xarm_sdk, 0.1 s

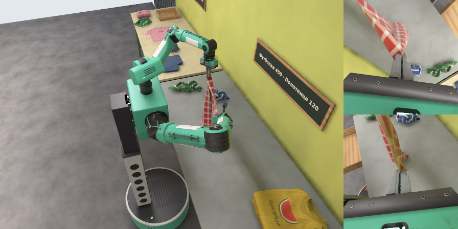R 484 -115 1173, 18 74 -65, 97 -24 -1, 2. L 489 120 1363, 1 0 -100, -54 84 0, 2. Base. Camera -23 -1190 2297, 13 73 -68, 97 -23 -6
right.set_servo_cartesian([483.7, -114.9, 1173.0, -179.4, -49.2, 75.6])
right.set_gripper_position(15)
left.set_servo_cartesian([488.7, 120.3, 1363.1, -179.7, 0.4, -147.3])
left.set_gripper_position(19)
base.move(0.0, 0.0, 0.0)

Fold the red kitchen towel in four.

right.set_servo_cartesian([479.3, -122.5, 1186.6, -179.5, -45.7, 80.2])
right.set_gripper_position(0)
left.set_servo_cartesian([483.2, 124.0, 1358.3, -179.8, 0.4, -151.3])
left.set_gripper_position(10)
base.move(0.0, -0.1, 0.0)
